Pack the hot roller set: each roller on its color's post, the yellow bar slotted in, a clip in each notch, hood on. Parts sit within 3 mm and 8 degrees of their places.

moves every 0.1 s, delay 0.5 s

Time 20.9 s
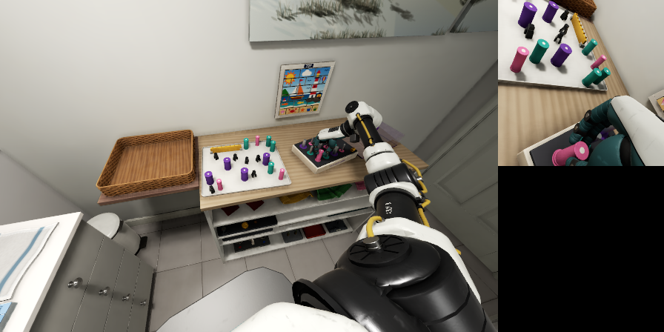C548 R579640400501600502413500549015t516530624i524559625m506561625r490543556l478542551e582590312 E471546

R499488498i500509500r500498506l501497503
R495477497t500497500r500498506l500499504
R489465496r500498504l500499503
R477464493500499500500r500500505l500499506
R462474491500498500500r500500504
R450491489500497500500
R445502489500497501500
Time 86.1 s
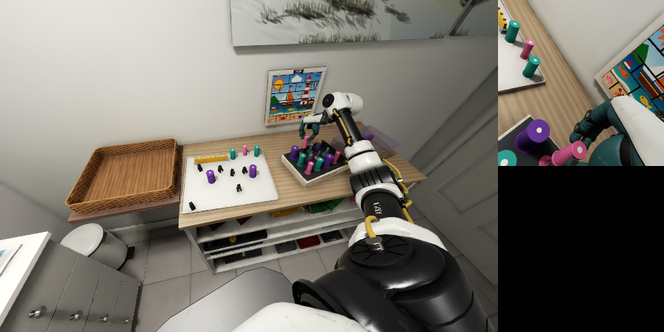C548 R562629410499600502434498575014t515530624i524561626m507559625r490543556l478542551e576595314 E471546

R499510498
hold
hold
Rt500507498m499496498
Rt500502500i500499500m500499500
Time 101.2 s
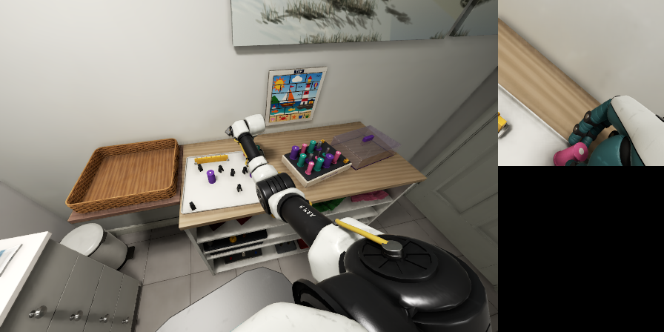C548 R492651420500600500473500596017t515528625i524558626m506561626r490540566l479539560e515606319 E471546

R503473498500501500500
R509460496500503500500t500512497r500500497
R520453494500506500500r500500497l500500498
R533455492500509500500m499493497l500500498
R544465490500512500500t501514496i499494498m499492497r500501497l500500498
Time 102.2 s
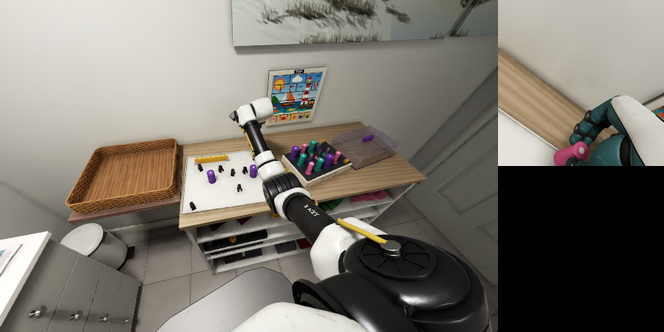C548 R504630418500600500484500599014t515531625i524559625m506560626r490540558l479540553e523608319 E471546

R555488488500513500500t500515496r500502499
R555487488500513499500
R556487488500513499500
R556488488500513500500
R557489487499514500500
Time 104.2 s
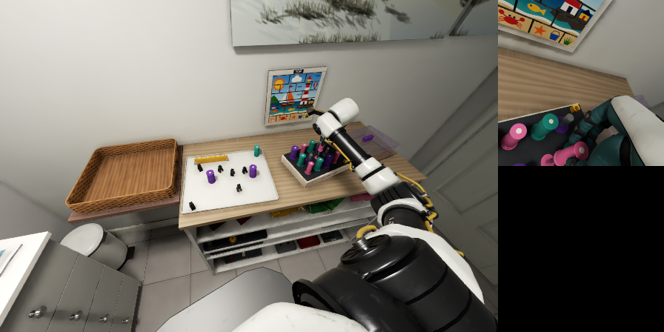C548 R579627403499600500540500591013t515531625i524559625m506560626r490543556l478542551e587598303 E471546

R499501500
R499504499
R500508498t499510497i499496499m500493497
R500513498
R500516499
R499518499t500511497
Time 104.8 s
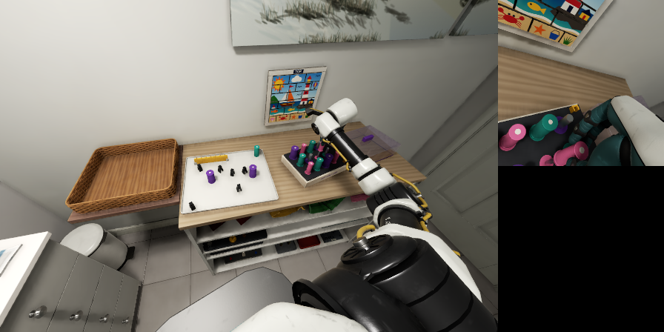C548 R579628404501600500540500591013t514531624i524559625m506560626r490543556l478542551e585599304 E471546

R499518499
R499515499
R499510499
R499504499
hold
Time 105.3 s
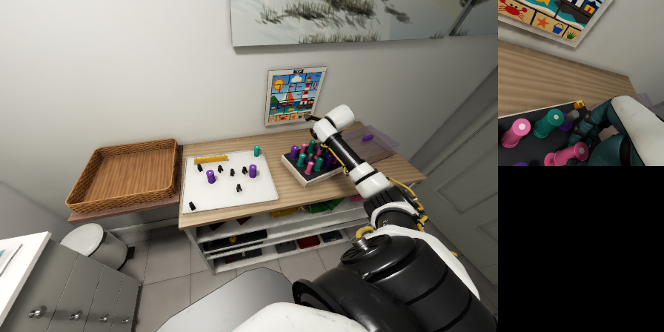C548 R580635404501600500540500591014t514530625i524559625m507560626r490543556l478542551e583602303 E471546

hold
Rt500506498i500498499m500496498
Rt499500500i500499500m500499500
R499498499t500498500i500502500m500502500
R499496499t500496500i500505500m500504500
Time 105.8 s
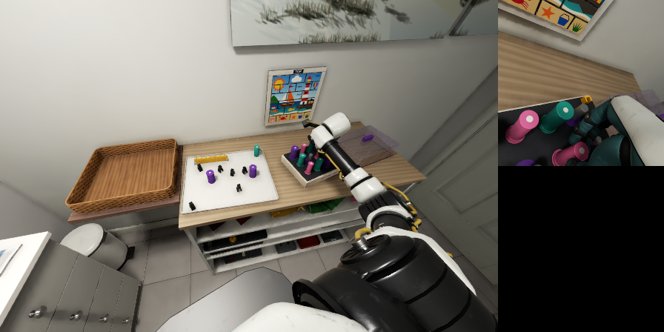C548 R580640404501600500540500591014t514530625i524558625m507560626r490543556l478542551e582605302 E471546

R499490499t501492500i501512500m500510500r500499502l500499501
R498481498t501493500i500511500r500497503l501498505
R487469496t501498500i499507500m500505500r500498506l500499504
R474464492i499501500r500499504l501498504
R457471488l500499505
R446485485t500501500r500500502
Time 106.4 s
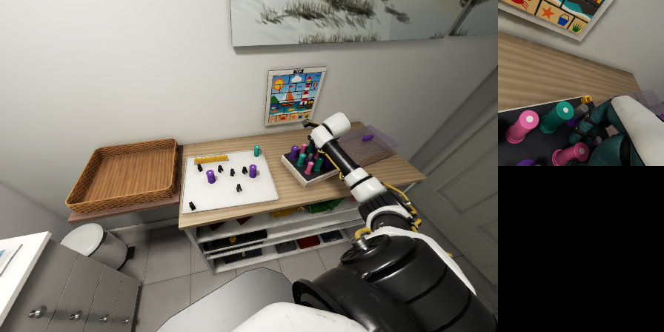C548 R579640404501600500540500591020t514527625i524561625m507563626r490543556l478542551e582604302 E471546

R440499484r500500502
R440504485r500500502
R439507485r500500502l501500501
R439507485500500501500r500500502
R441507484r500500502
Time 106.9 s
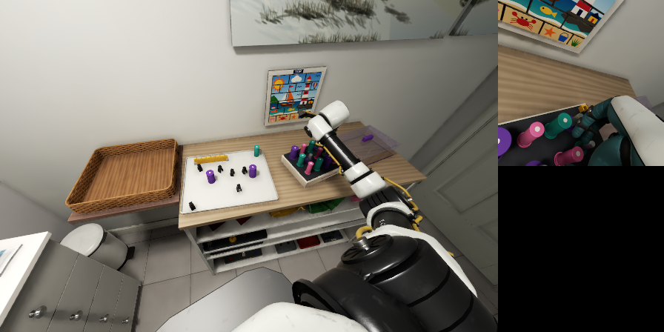C548 R565627400501600500541499591031t515523625i524569625m507570626r490541562l478539558e577607305 E471546

R441507484
R440507484
R440508484
R442510484
R447513485
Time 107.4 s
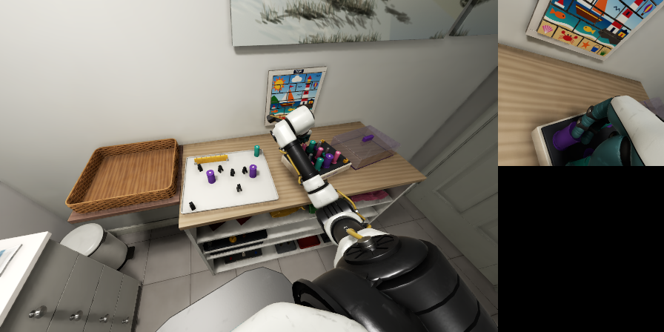C548 R539630394500600500541500591031t515524625i524569625m507570626r490541565l479539560e549622304 E471546

R461515489
R477513493
R491508496
R497503498
hold
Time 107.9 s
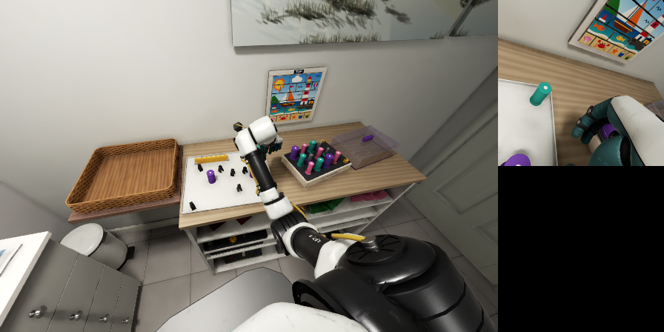C548 R510635386501600500541500591031t515524625i524569625m507570626r490541566l479539560e519627297 E471546

hold
hold
R499502499t500493500i500508500m500508500
R499509499
R499518499
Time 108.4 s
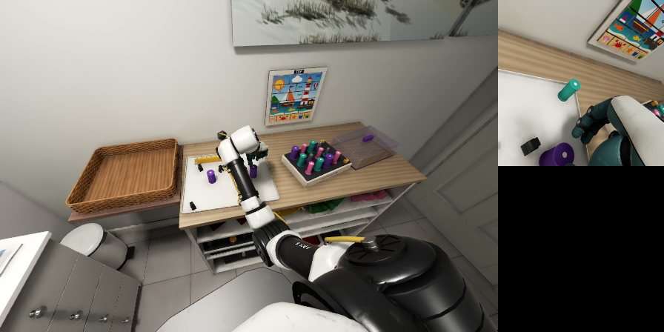C548 R502640384500600500541500591031t515524625i524569625m507570626r490541566l479539560e514628294 E471546

R499523499t500497500
R500521499
R500514499
R500506499
hold
hold
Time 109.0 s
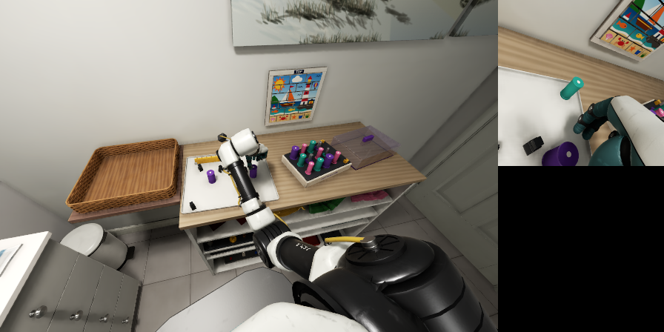C548 R501645384500600500541500591045t515517625i524577625m507578626r490541566l479539560e515629292 E471546

hold
Rt500506500i500495500m500494500
hold
Rt500506500i500495500m500494500
Rt500505500i500495500m500494500
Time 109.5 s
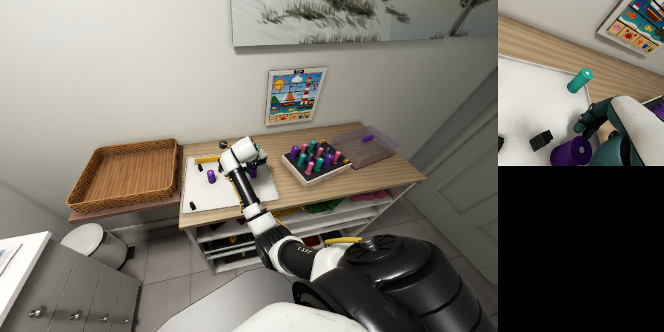C548 R502651385500600500541500591046t515516625i524577625m507578626r490541566l479539560e515630291 E471546

Rt500505500i500495500m500494500
Rt500505500i500495500m500494500
Rt500500499i500495500m500499499
Rt500502499i500499500m500497499
Rt501508498i500498499m499495498l500500499
Rt501515497i499496499m499493498r500500497l500500497
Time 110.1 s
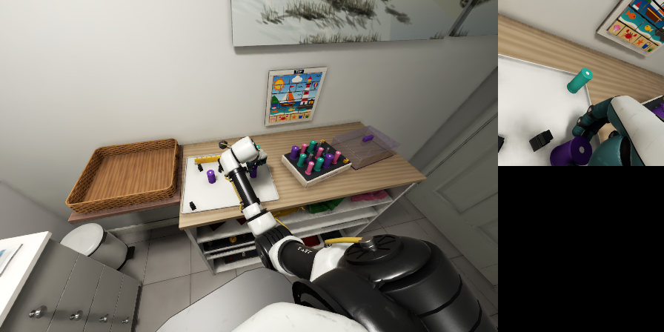C548 R501651385500600500541500591031t515524625i524569626m507569626r490541566l479539560e515630291 E471546

Rt501514498l501500497
Ri499495499r500500497
R499494498m500493498r500500497l501501497
R500488499t500512497i499494498
R505476500r500500497
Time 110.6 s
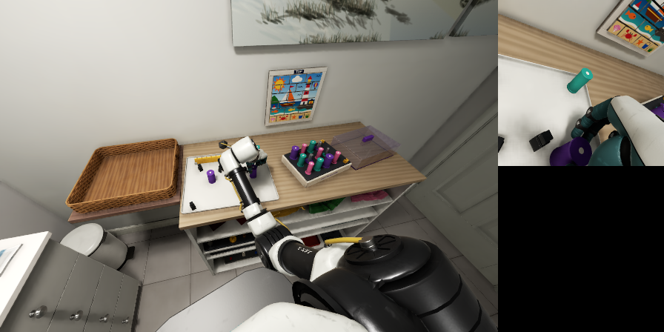C548 R501651385500600500541500591028t515524624i524567625m506568626r490541565l479539559e515630291 E471546

R515464502500499500500r500500497l500500498
R527459504t500513497l500500498
R538462507500498500500r500501497l500500498
R547469508500498500500l500501498
R551475509500498500500t501514497
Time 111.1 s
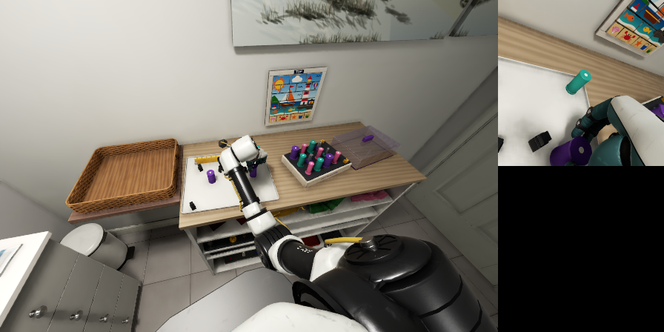C548 R502647385500600500541500591027t515525625i523567625m506568626r490540560l479540555e515630292 E471546

R553479509500498500500m500492497r499501499
R553481509500498500500i499494498l500501499
R554480509500498500500t501515496r499501499
R553480509500498500500r500501499
R553482509500498500500t500515496i500493499
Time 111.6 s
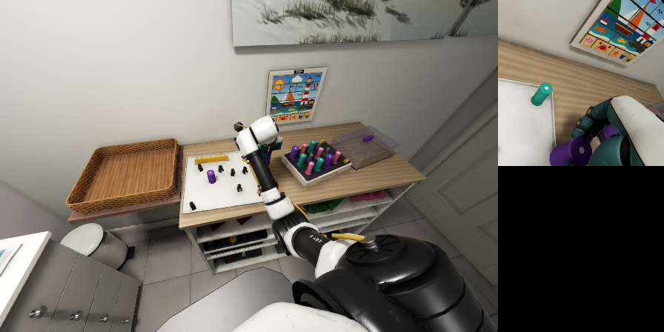C548 R521631388500600500538500593027t515525625i523567625m506568626r490541557l479541552e533626302 E471546

R553485509500498500500t500515496r500501500
R552492509500498500500
R549503508
R537512506501499500500
R520516503
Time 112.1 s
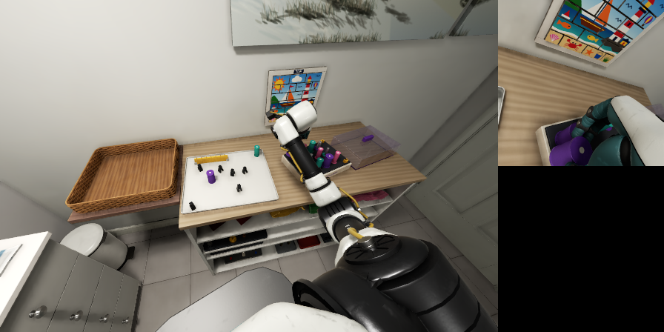C548 R547622394500600500534500594027t515525624i523567625m506568626r490542556l478542551e566614306 E471546

R506513501
hold
hold
hold
hold
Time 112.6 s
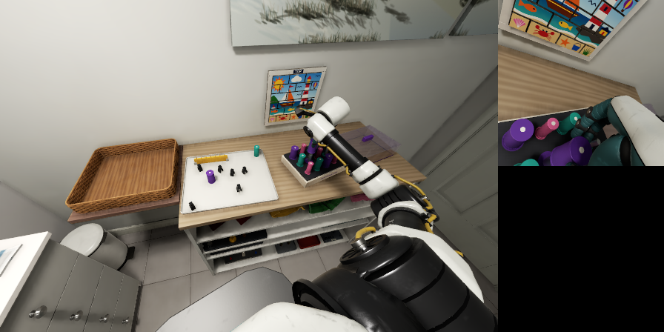C548 R567625398500600500532500595027t514525624i524567625m506568626r490543556l478542551e588598301 E471546

R499500500
R499503500
R499506500
R499507499
R499512499
R499517499
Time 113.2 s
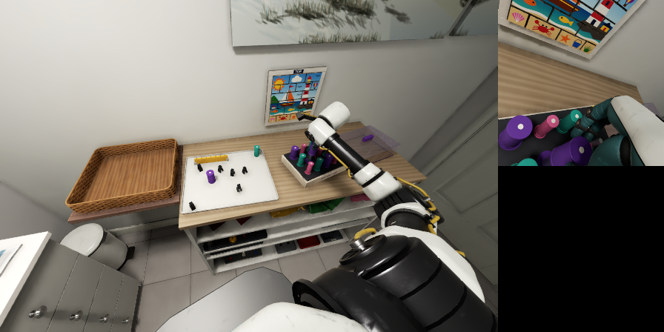C548 R568627398500600500532500595027t514525624i524567625m506568626r490543556l478542551e588599300 E471546

R499519499
R499518499
R499514499
R500510499
R499504499
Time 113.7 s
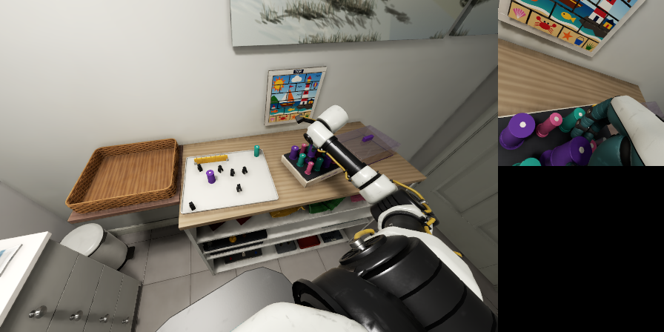C548 R568633398500600500532500595027t514525624i524567625m506568626r490543556l478542551e586603299 E471546

hold
hold
hold
Rt501508498i499496499m500496499
Rt500501500i500500501m500499500
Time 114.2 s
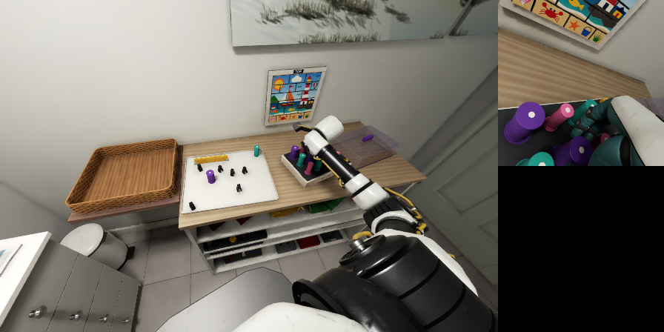C548 R568640398500600500532500595027t514525624i524567625m506567626r490543556l478542551e584606298 E471546

R500498499t500498500i500502500m500502500
R500497499t500496500i500504500m500504500
R499492499t500493499i500509499m500509499r500499502l500499501
R497483500t500494500r500500504l501497503
R488472503t501497500i500505500m500504500r500499503l501498505
R476467507r500498506
R461476512
R450489517r500500503l500501503
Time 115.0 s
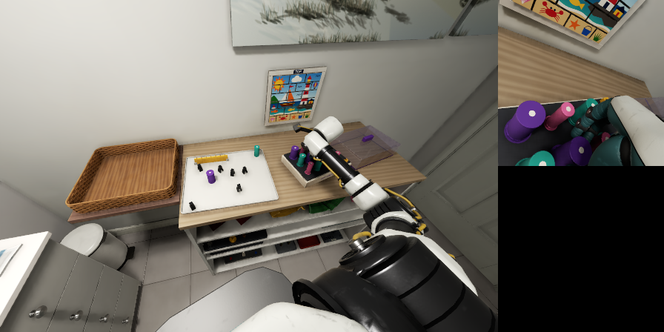C548 R568640398500600500532500595033t514522625i524570626m506570626r490543556l478542551e584606298 E471546

R444501519r500500502l500500503
R444506518r500500502
R444508517
R446509516r500500502l500500501
R446509517
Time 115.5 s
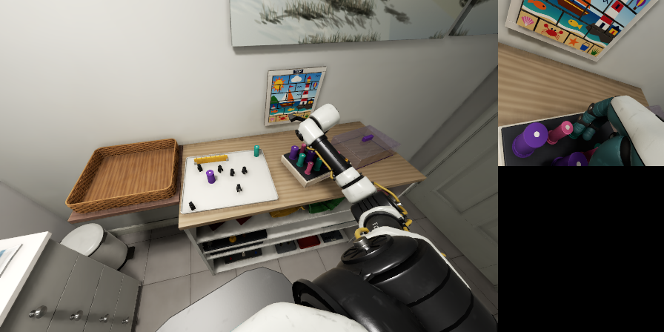C548 R557629402500600500532500595043t515518624i524576625m506576625r490540563l479539556e567612307 E471546

R447509517
R448510516
R451511515
R463511511
R478509506
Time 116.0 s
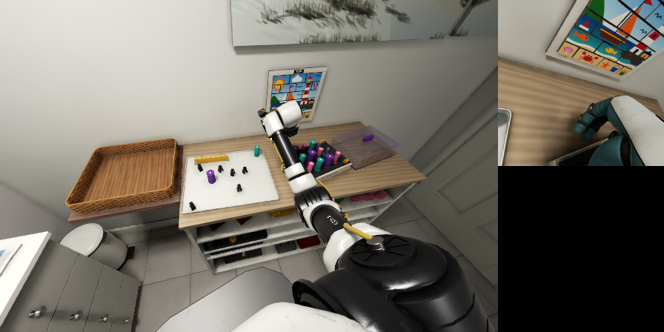C548 R531633411500600500532500595043t515518624i524576625m506576625r490541566l478539559e534614315 E471546

R491505502
hold
hold
R499498498
hold
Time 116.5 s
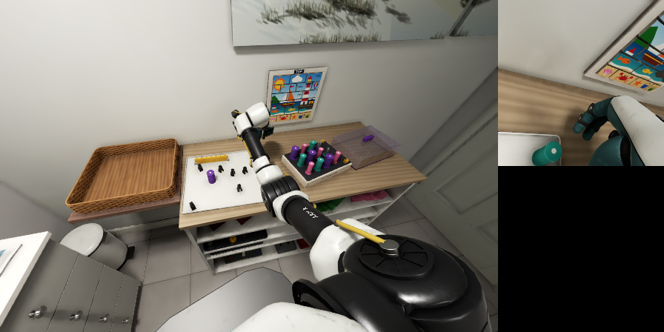C548 R509639419500600500532500595043t515518624i524576625m506576625r490541566l478539559e517607318 E471546

R499501498t500503500i499498500m500498500l501500500
R500506498t500508499i499496500m500496499r500500498l501500499
R500514498t500503500i499498500m500498500r500499500l501500500
R500522498t500499500
R499523498i500501500m500501500r500500501l500500501
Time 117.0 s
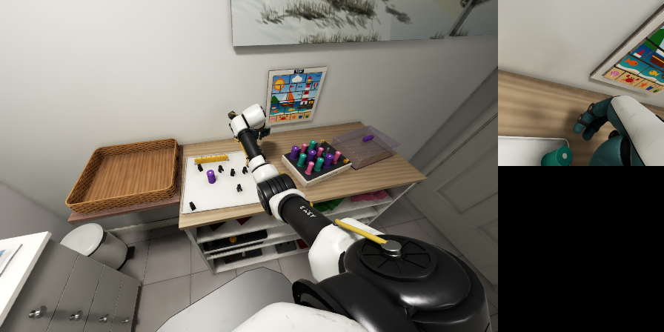C548 R507640419500600500532500595043t515518624i524576625m506576625r490541566l478539559e516607318 E471546

R499518498m500501500
R499509499
R500503498
hold
hold
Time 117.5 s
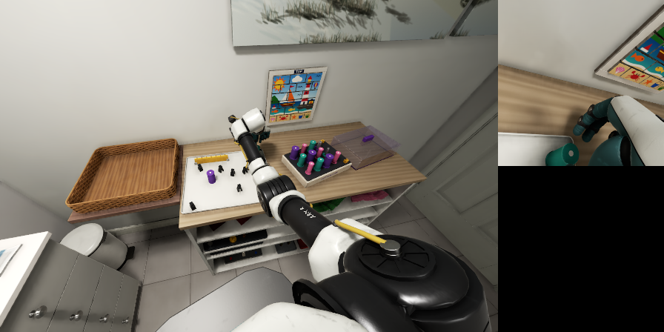C548 R507647419500600500532500595037t515521624i523574625m506573625r490540566l479539559e516609317 E471546

R500498499
hold
Rt500505500i500495500m500495500
hold
Ri500495500m500495500
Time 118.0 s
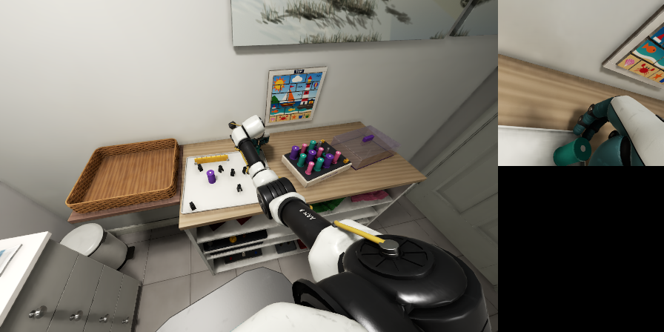C548 R507651419500600500532500595040t515519624i523574625m506574625r490540566l479539560e516609317 E471546

Rt500504500i500495500m500495500
Rt500504500i500495500m500495500
Ri500495500m500495500
Rt500504500i500495500m500495500
Rt500499500i500495500m500499500
Ri500494500m500501500
Rt500504499i500499499m500498499
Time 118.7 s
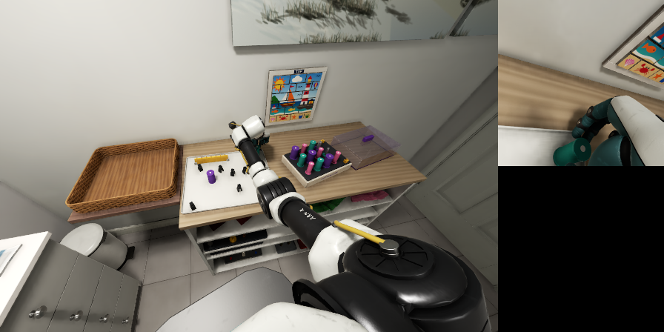C548 R507651419500600500532500595027t515525624i523567625m506568625r490540566l479539560e516609317 E471546

Rt501511498i500498499m500495499r500500498l500500498
Rt501512498r500500497
R500496498t501509498m500496499l501500497
R500489498t500509498i499496499m500495498r500500497
R501479499t500510497i499495498m500494497r500500497l501501498
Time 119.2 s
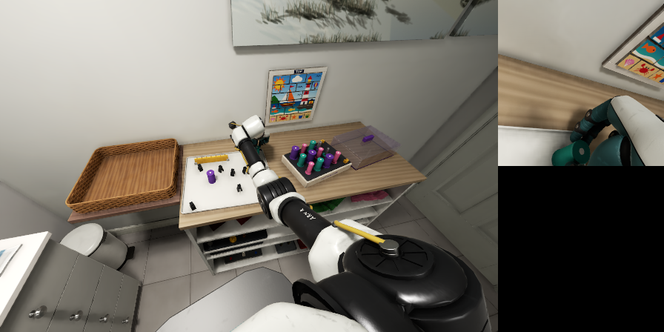C548 R507651419500600500532500595023t515525625i524561626m506565626r490540566l479539560e516609317 E471546

R508464498i499494498l500500498
R518453497r500500497l500500498
R533452495t501511498i499495499l500500498
R545461493t501512497m500494498r500500497l500501498
R554472492r500501497l500501498
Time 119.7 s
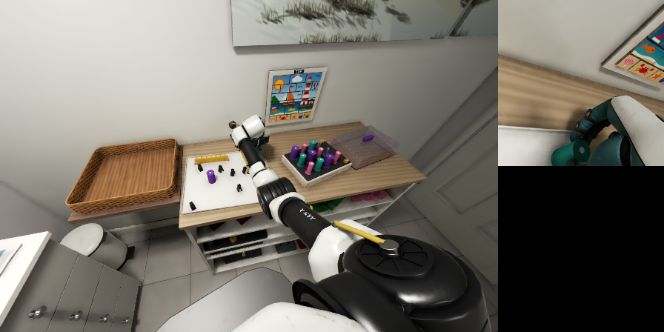C548 R507649419500600500532500595020t516528624i524563626m506564626r490540563l479539557e516609317 E471546

R558478492i499495498l500501498
R560483491l500501498
R560484491r499501499
R559484491
R559484492
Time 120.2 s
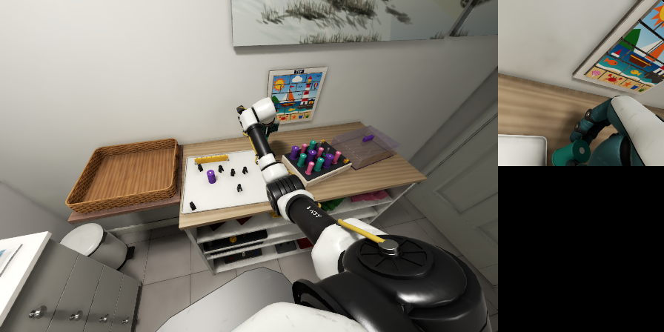C548 R521630417500600500532499595020t515528624i524562626m506564625r490540559l479540553e529609319 E471546

R560484491r500501499
R560486491
R561487491
R559492492
R554504492
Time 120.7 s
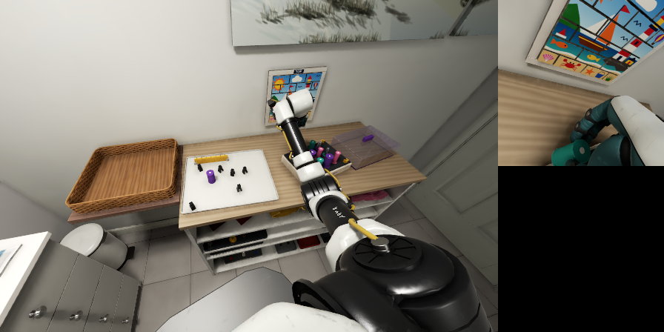C548 R550622414500600500532500595020t516528624i524562625m507564625r490542557l478541551e555607317 E471546

R548516493
R531523495
R514520497t501512497m499493497r500501500
R502512498500500500500t501513496i499494498
hold
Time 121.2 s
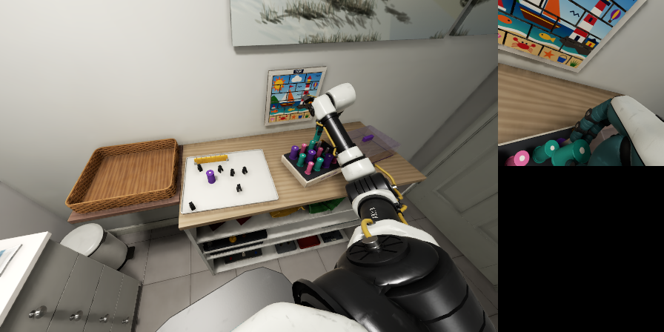C548 R580618411500600500532500595020t516528624i524562625m507564625r490542556l478542551e581596310 E471546

R499499499t501513497
hold
hold
R499500499501500499500
R499502499501500498500
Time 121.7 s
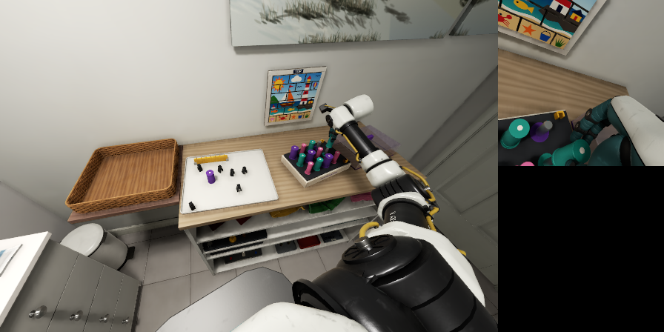C548 R591627409500600500532500595019t516528624i524562625m506563625r490543556l478542551e587594306 E471546

R499505499
R499507499500500499500
R499513499
R499517499
R499519498
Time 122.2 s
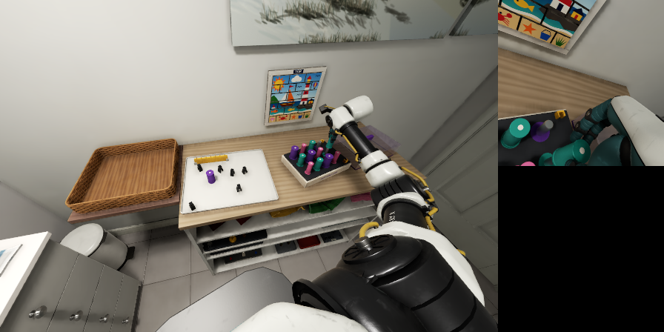C548 R591628409501600500532499595019t516528624i524562625m506563625r490543556l478542551e586595306 E471546

R499518498
R499514498
R500510499
hold
R499500499
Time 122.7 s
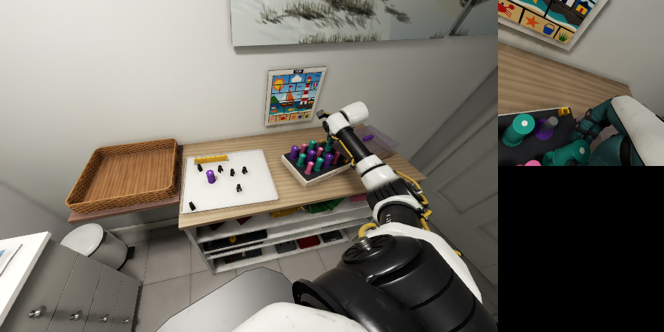C548 R591634410502600500532499595019t516528624i524562625m506563625r490543556l478542551e584598305 E471546

Rt501514496m500493497
hold
hold
Rt500507499i499497500m500496499
Rt500499500i500499500m500499500
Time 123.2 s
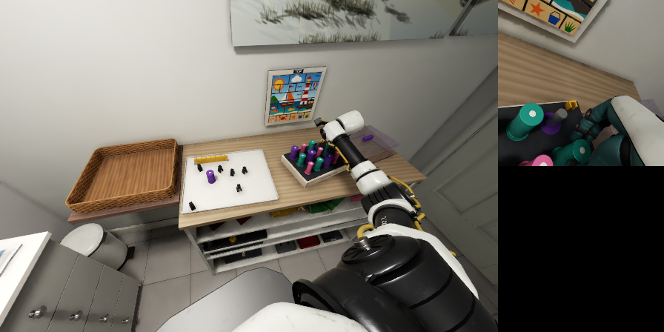C548 R591640410502600500532499595019t516528624i524562625m506563625r490543556l478542551e583601305 E471546

R499498499t500497500i500502500m500502500
R499497499t500496500i500504500m500504500
R499490498t500493500i500509500m500508500r500499502l500499501
R497481498t500495500i500509500m500508500r500500504l501497503
R488469496500499500500t500497500i500506500m500505500r500499504l501498505
R475462493500497500500r500497504
R459468488500493500500r500498504l500500503
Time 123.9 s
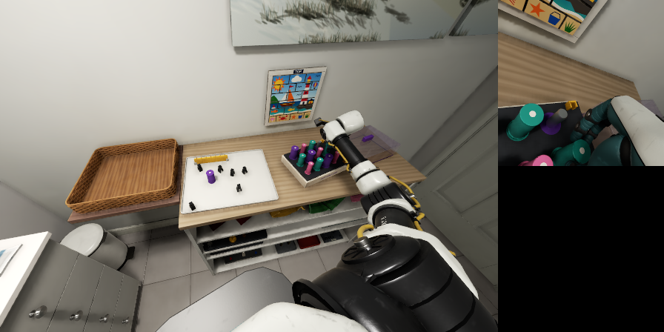C548 R591640410502600500532499595023t515526624i524563625m506565625r490543556l478542551e582601305 E471546

R448482485500489500500r500499504
R441494484500486500500r500501503l500500502
R440500485500485500500r500500502
R440503485499484501500r500500502l500500502
R441504485499484501500
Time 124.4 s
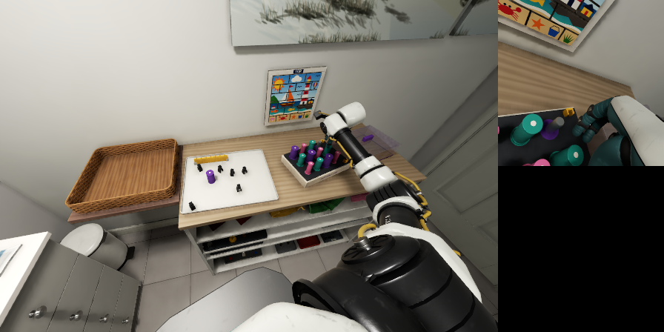C548 R585629408502600501530499596037t515521624i524572625m506573625r490541561l479539556e586597304 E471546

R440504485500484501500
R441504485500484500500l501500501
R439503485500484500500
R439503485499484500500
R440503485500484501500
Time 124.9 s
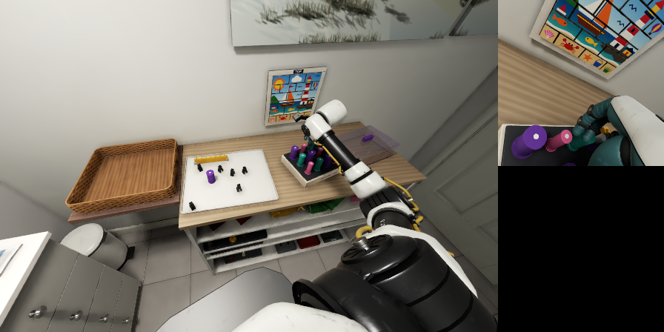C548 R553627400501600501503499600037t515521624i524572625m506573625r490540566l478539559e578607304 E471546

R441503485500485501500
R441504484500485501500
R441503484500484500500
R441504484500484500500
R440504484499484500500
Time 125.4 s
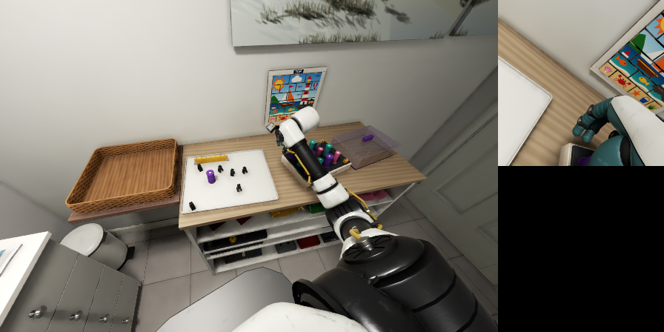C548 R527630394501600501479500598037t515521624i524572625m506573625r490540566l479539560e557620304 E471546

R441504484499485500500
R441503484500484500500
R440503484500484500500
R441504485500485501500
R442506485500488501500
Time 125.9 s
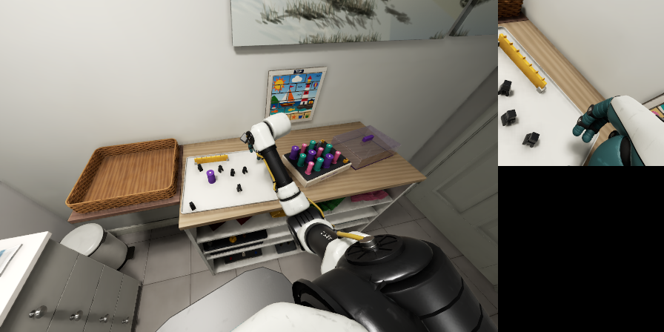C548 R498632387500600501453499589037t515521624i524572625m506573625r490540566l479539560e530626301 E471546

R447508486500492500500
R459509488500495500500
R474509492
R489506496
hold
